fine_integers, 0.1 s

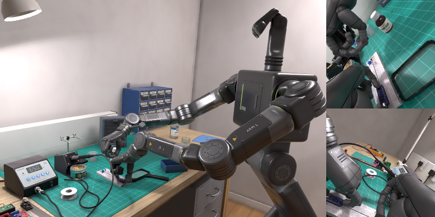R 614 -147 69, 12 42 -90, 74 57 36, 0, tips 18 39 106, 20 51 108, 7 44 69, -10 41 61, -21 40 55. L 565 -61 10, 16 14 -98, -66 76 0, 24, tips 16 -20 106, 17 -73 107, 6 -44 67, -10 -40 59, -21 -40 54. Camera 574 897 502, -17 -97 -18, -99 16 7
61371,-14743,6892,-12576,-27219,-6760,0,1754,3930,10599,1985,5096,10763,662,4369,6853,-995,4078,6104,-2124,4011,5506,56522,-6100,1015,-10290,27556,1105,2367,1615,-1974,10631,1702,-7308,10713,631,-4374,6692,-972,-3988,5937,-2123,-3998,5358

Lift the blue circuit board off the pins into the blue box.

61356,-14747,6892,-12578,-27227,-6743,0,1825,4123,10507,2017,4998,10695,657,4363,6932,-1006,4093,6164,-2127,3997,5560,56512,-6095,1787,-10291,27553,1106,899,1626,-2303,10553,1696,-6849,10620,630,-4370,6497,-976,-4094,5739,-2088,-3990,5328
